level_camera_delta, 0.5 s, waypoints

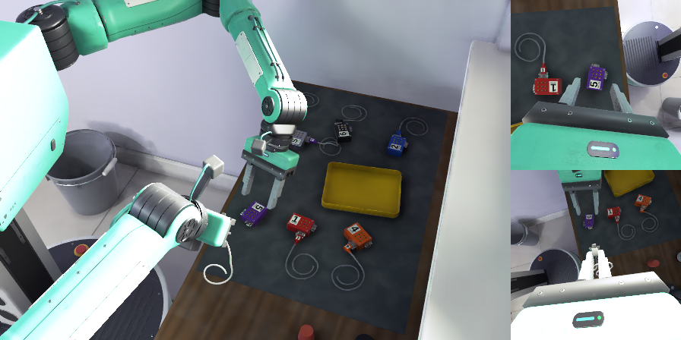R -99 742 550, 25 82 52, 89 1 -45, 10. L -31 888 732, -28 88 -38, -80 1 61, 59. Camera 941, -3 74 67, 100 4 0

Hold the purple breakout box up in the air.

R500500500500500500490 L501533501501501501488
